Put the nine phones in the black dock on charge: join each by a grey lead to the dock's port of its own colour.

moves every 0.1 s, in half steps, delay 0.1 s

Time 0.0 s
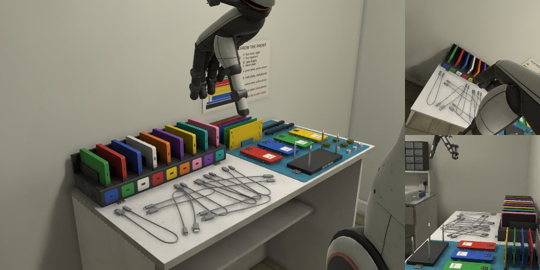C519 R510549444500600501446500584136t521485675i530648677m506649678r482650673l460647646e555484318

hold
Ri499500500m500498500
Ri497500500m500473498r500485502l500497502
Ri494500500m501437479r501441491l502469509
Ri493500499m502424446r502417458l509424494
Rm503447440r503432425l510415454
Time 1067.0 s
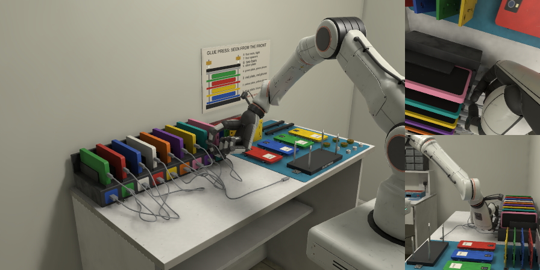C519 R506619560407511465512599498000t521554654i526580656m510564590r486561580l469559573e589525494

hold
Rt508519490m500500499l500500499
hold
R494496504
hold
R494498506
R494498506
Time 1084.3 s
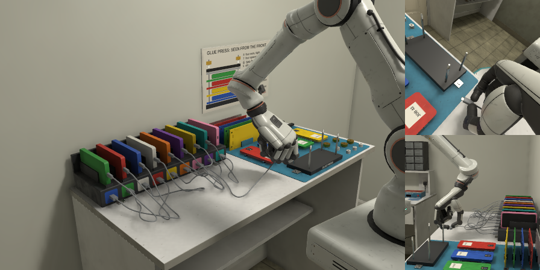C519 R562629543493596526585519451000t525553654i526581656m509564589r486560580l469559572e581502468

R487478507510476525500
R485480507510476525500
R483482509508476525500
R481482509506476525500
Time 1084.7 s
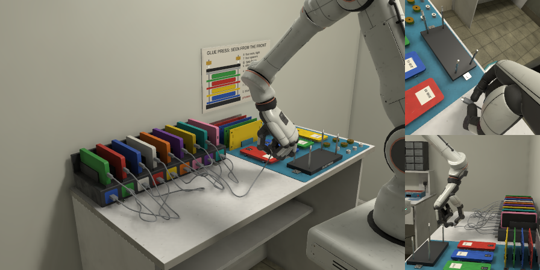C519 R557625545470590531587539470000t525553654i526581656m509564589r486560580l469559572e589494459

R477480510506476527500
R475480510506476529500
R473480510506476529500
R471478512504476526500
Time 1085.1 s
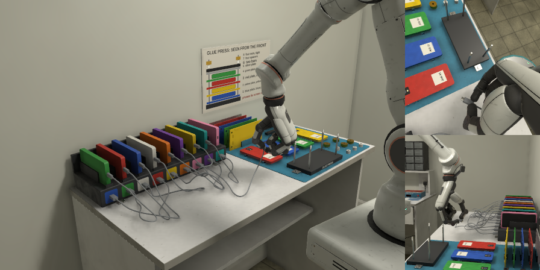C519 R551621547448581528582556488000t524553654i526581656m509564589r486560580l469559572e594490454

R465478513500476528500
R463482513498476528500
R463486513496476528500
R465490511492476527500
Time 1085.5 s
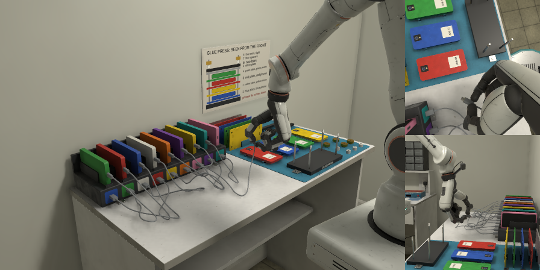C519 R542616549430569518570571502000t524553654i526581656m509564589r486560580l469559572e597490454

R469492516492476527500
R474494518492474527500
R484496521490474527500
R492498519490474527500
